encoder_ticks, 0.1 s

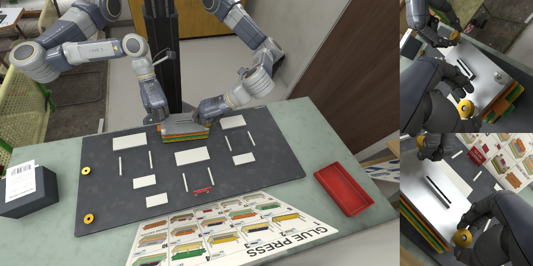R joints 41 77 -91 123 43 -83 70, 423 -81 105, 0 0 -100, 98 20 0, 18, tips 14 28 124, 23 62 125, 5 61 125, -10 43 56, -22 42 51. L joints 31 68 -66 73 99 -89 -73, 498 75 108, 6 -7 -100, 34 94 -5, 35, tips 15 -22 124, 24 -71 125, 7 -72 126, -10 -39 64, -22 -40 58. Torso joints 543. Base. Camera 870 -79 654, -51 18 -84, 25 97 5
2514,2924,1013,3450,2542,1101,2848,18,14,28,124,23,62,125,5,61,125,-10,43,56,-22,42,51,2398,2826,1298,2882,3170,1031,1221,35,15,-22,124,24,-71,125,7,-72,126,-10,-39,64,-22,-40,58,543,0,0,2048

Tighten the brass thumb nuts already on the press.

2498,2922,1018,3450,2534,1070,2883,3,22,57,113,21,46,119,5,50,120,-10,43,56,-21,41,51,2398,2825,1298,2883,3169,1031,1221,34,15,-22,124,23,-71,125,7,-71,125,-10,-40,65,-21,-40,59,543,0,0,2048
